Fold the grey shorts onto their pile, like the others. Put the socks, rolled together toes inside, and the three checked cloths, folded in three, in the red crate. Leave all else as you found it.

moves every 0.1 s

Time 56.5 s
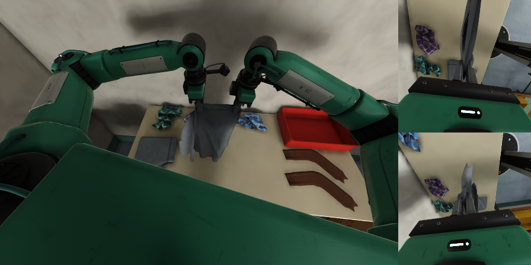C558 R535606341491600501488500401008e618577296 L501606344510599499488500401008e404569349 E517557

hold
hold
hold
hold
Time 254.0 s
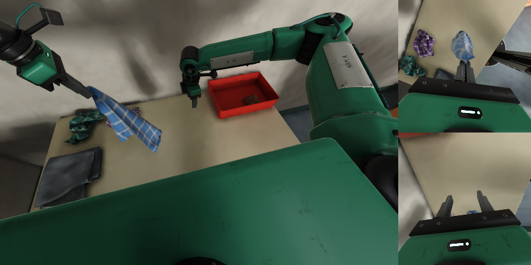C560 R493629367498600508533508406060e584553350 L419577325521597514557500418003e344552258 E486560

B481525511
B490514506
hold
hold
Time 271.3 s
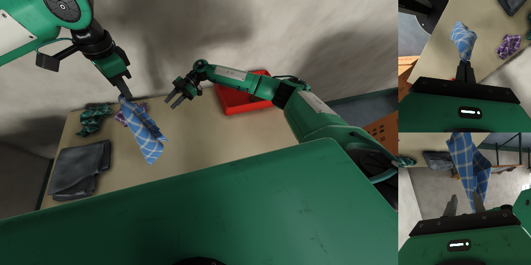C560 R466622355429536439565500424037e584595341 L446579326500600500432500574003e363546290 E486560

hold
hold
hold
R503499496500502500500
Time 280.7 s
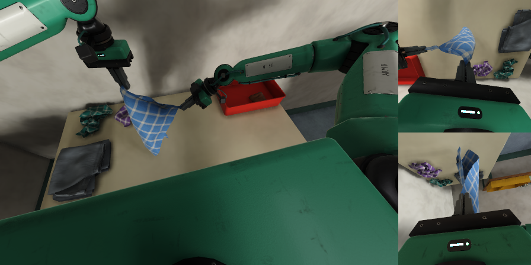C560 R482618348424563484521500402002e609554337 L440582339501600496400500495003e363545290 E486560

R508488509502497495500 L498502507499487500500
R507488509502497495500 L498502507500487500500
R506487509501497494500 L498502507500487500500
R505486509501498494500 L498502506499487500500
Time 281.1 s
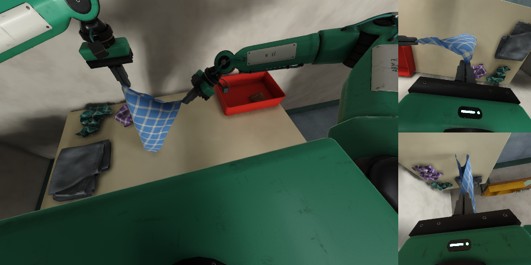C560 R485613353430569482525500403002e609549337 L439583342502600496403500475003e364545291 E486560

R505486509502498494500 L498501506499487500500
R505486508502498493500 L498501506499487500500
R504485508502499493500 L498501506499488500500
R504483508503499493500 L498501507499488500500
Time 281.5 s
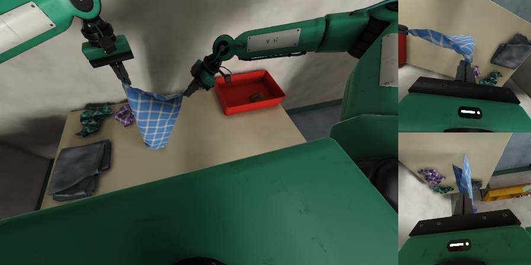C560 R487607357437576482527500404002e607542337 L438584346503600494409500458003e365546292 E486560

R504483508503499493500 L498501507499487499500
R504482509502499493500 L498501507500487499500
R504481509502499493500 L498501506500487500500e502499502
R503480508502499494500 L498501506499487500500e503496502
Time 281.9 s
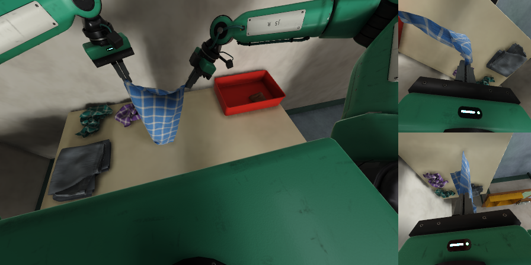C560 R489599361446582484528500404002e605535337 L438585349505600494419500441003e365546292 E486560

R502480508502499494500 L498500507499487499500e503500503
R502480508502499493500 L498500508500487499500e503501503
R502479509503499493500 L498501507500488500500
R501481507502499494500 L498501506499489500500
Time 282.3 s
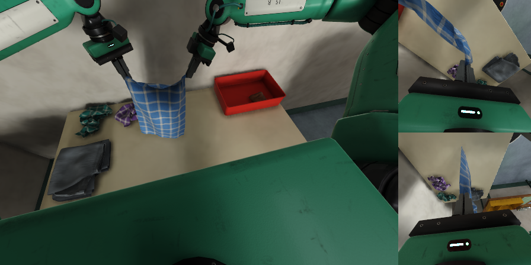C560 R490590365454588486530500405002e601528337 L437585353507600494432500427003e366545293 E486560

R500483506502499495500 L498500505499490500500
R500488504501499496500 L499500503500493500500
R500492502501500498500 L500499501500496500500
L500499500500498500500
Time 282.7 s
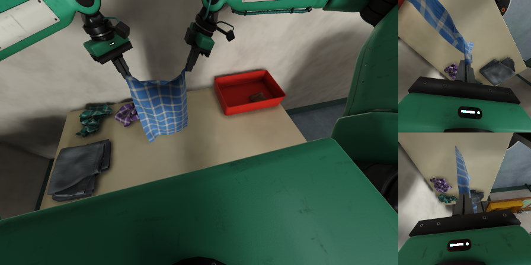C560 R490585367458590487530500405002e598524337 L436585354508600494439500421003e367545293 E486560

hold
R501499499
hold
hold
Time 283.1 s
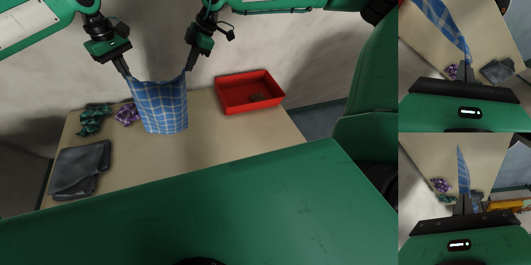C560 R490585367458590487530500405002e598524337 L436585355508600494439500420003e366545293 E486560

hold
hold
hold
hold
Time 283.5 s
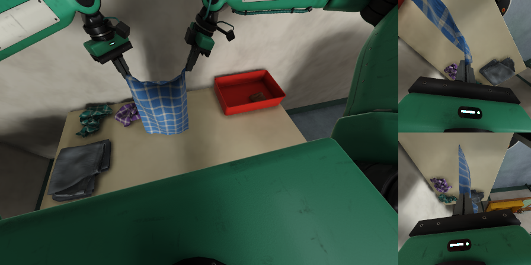C560 R490585367458590487530500405002e598524337 L436585355508600494439500421003e366545293 E486560

hold
hold
hold
hold
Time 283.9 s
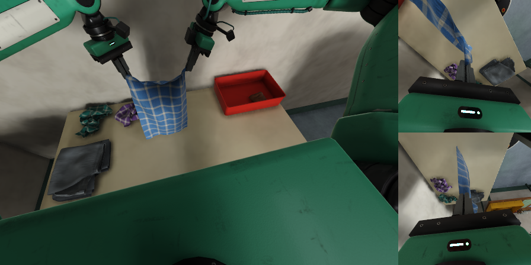C560 R490585367458590487530500405002e598524337 L436585355508600494439500421003e366545293 E486560

hold
hold
hold
hold
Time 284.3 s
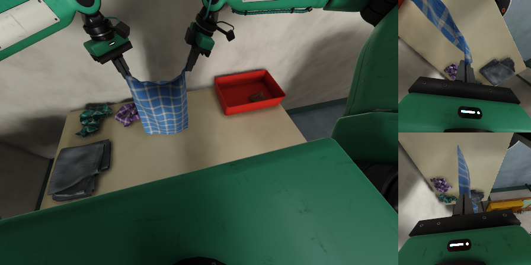C560 R490585367458590487530500405002e598524337 L436585355508600494439500421003e366545293 E486560

hold
hold
hold
hold
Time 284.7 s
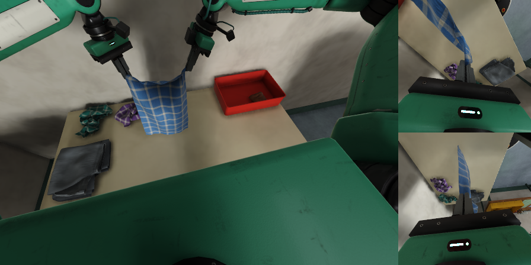C560 R490585367458590487530500405002e598524337 L436585355508600494439500421003e366545293 E486560

hold
hold
hold
hold
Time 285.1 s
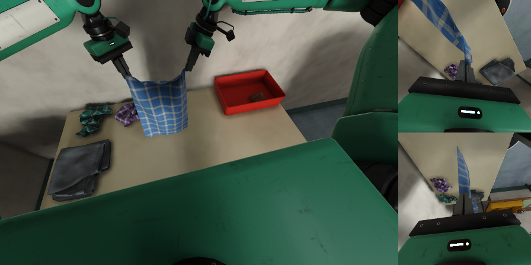C560 R490585367458590487530500405002e598524337 L436585355508600494439500421003e366545293 E486560

hold
hold
hold
hold
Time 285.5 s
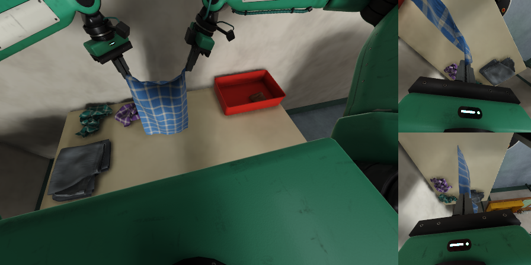C560 R490585367458590487530500405002e598524337 L436585355508600494439500421003e366545293 E486560

hold
hold
R499499502500499499500 L499499502
R498499507501498498500 L497499507500499500500
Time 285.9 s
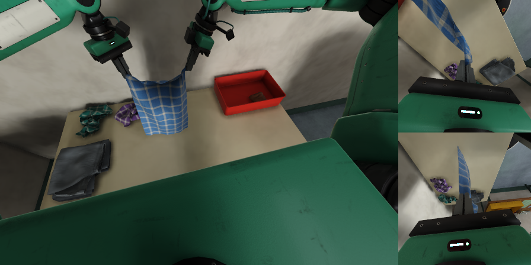C560 R490585368459590487531500405002e597524337 L436585356508600494439500420003e366545294 E486560

R496500514502498496500 L494501514
R494501520503497494500 L491503519501498501500
R493501524503496493500 L489504522501498501500
R494502525504495493500 L488506523501498501500
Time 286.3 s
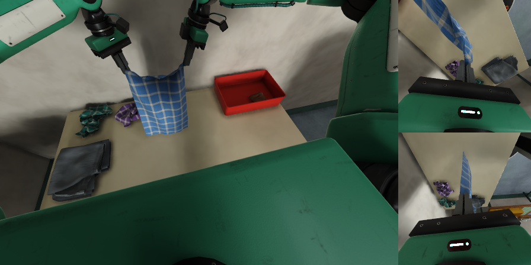C560 R488586377468594488536500407002e589523340 L432587365507600494441500419003e369546296 E486560

R495502523504495492500 L489508521501498501500
R496502520504495492500 L492508518501498501500e508501507
R497502516505495492500 L493509515501497501500
R498502512505495492500 L494510512502497502500
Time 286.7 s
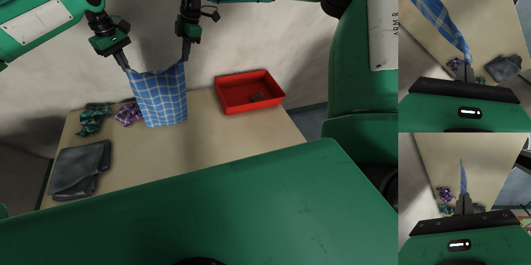C560 R486587386480598492543501410002e578522343 L428591373506600496445500417003e372547298 E486560

R499503509504495492500 L496511508
R500504506503495492500 L497511505501498501500
R501506502503497494500 L499514502
R501509499502498497500 L501516498
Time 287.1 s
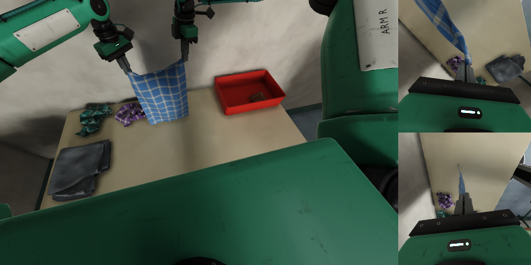C560 R486590388491599495548500412002e571521344 L427597375505600497447500416003e373549299 E486560

R502515495 L502518495
R503521492e499507503 L502519493
R503523491 L502521491
R503522491 L503521490
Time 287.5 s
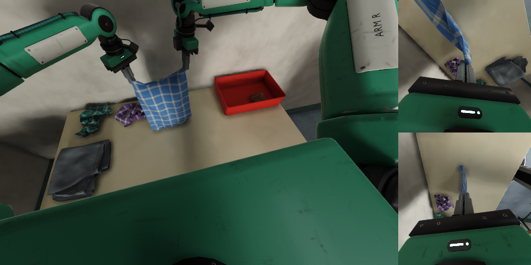C560 R487599386491599495549500413002e571523344 L428606372504600497446500416003e371554298 E486560

R503521490 L503519490500499500500
R503518489 L503518489e498508499
R503517488 L503516488e496505497
R503516487 L503516487
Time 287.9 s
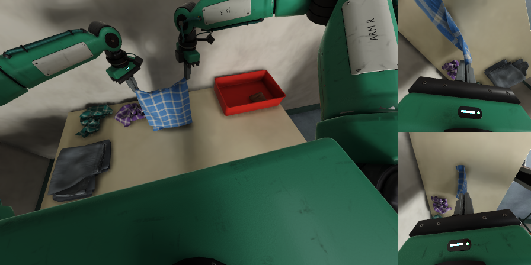C560 R487607382491599495549500413002e573526345 L429614369504600497447500415003e369557297 E486560

R504516486 L503516486
R504515485 L504516486
R504515484 L504515485
R505514484 L504515484
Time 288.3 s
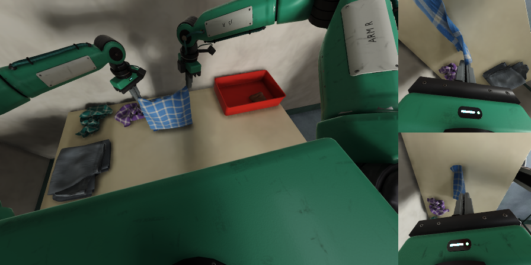C560 R489615376491599495549500413002e574528345 L430622362504600497447500415003e367561294 E486560

R505514484 L505514483
R505515483 L505514483
R504515482 L505514482
R504514482 L504514482
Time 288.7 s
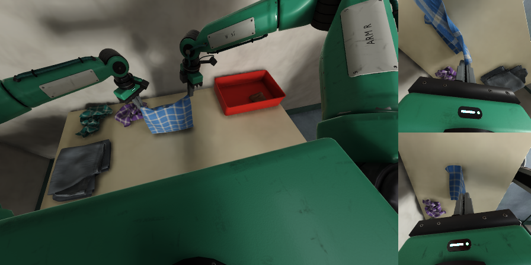C560 R490622369491599495548500413002e576529346 L432629355504600497447500415003e364564292 E486560

R505514482 L504514483
R505514482 L505515483
R505514483 L505515483e498505497
R505514483 L504514483
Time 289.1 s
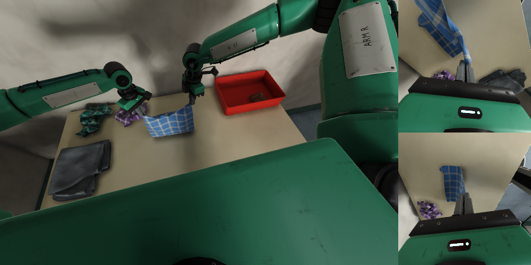C560 R492629362491600495548500413002e577531346 L434635348504600497447500415003e362567289 E486560

R505514483 L504514483
R504515483 L505515483
R504515484 L504515484
R504515485e497505502 L504514484
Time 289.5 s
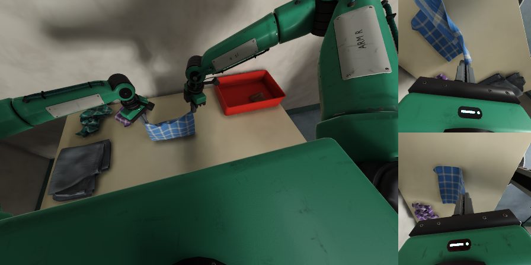C560 R494635355491600495548500413002e577533347 L435642342504600497447500415003e361570287 E486560

R505515484e497505502 L504515484
R504514484e497505502 L504515484
R504515484 L504515484
R504515484e502515503 L505515484
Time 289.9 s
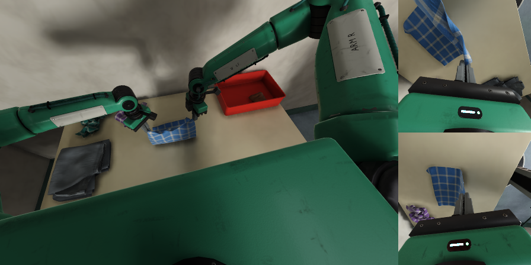C560 R495642349492600495548500413002e576534347 L437649335505600497447500415003e360574285 E486560

R504515484500499501500e507521503 L505515485
R505515485e506520503 L505515484
R505514484e505521503 L504515484
R504514484e506525502 L504514485
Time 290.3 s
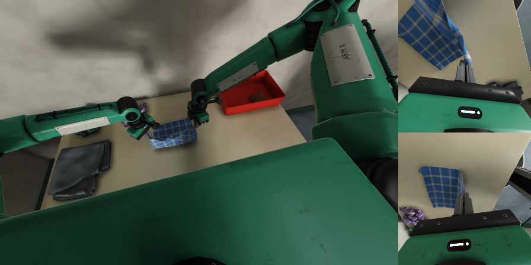C560 R497649343491599495549500413002e579543348 L438656329505600497447500415003e359578283 E486560

R504515484e508529501 L504515484
R504515484e508528501 L504515484
R504514484e505521501 L504514484
R504515484e504522500 L504515484e501504499
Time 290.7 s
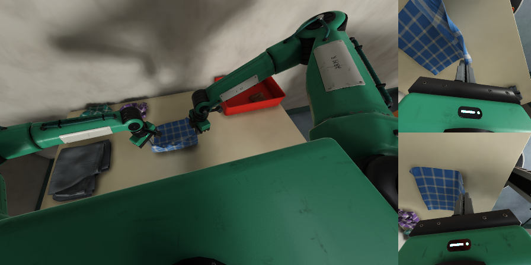C560 R498656336491599495549500413002e582553349 L440663323505600497447500415003e359581282 E486560

R504516484e507528499 L504515484e501508498
R504515484e509531497 L504514485
R504513486e508527497 L504513486
R503511488e503518498 L504511487
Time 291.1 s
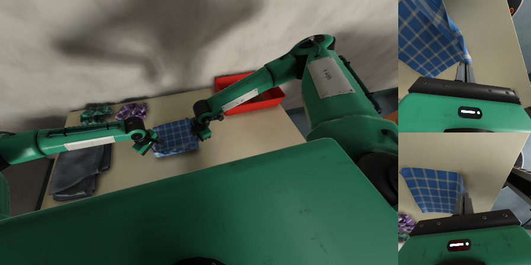C560 R499662330491599495549500413002e585564348 L441669317505600497447500415003e359584281 E486560

R502508491e502511499 L503508490
R501503494 L501504495
R501502497
hold
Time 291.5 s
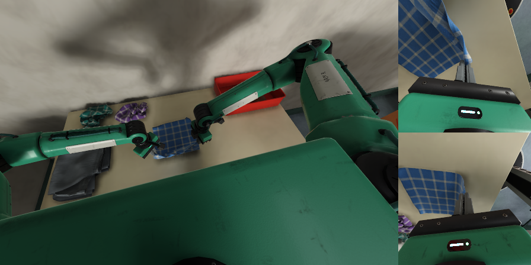C560 R500664329491599495549500413002e585568348 L441671315505600497447500415003e359586280 E486560

hold
hold
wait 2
R501499497 L501500497
R502500494500498500500e504509498 L502501494
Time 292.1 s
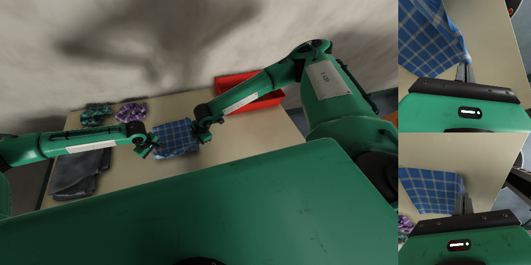C560 R500664328491599495549500413002e585568347 L442671314505600497447500415003e359586280 E486560

R503502490500496500500e508516496 L502502490
R505504486500495500500 L503503486
R505504483500494500500 L504504483
R505505481500493500500 L504505480
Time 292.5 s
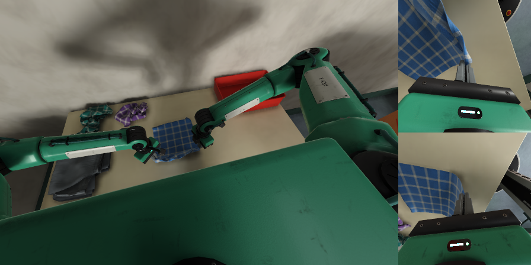C560 R502667322492599494556500417002e587573346 L442673309505600497447500415003e358588278 E486560

R505505480500492500500e503511498 L504505480
R506505480500492500500e506518495 L504505480
R506504481500492500500e505514496 L505505480
R506505481500492500500 L505504481
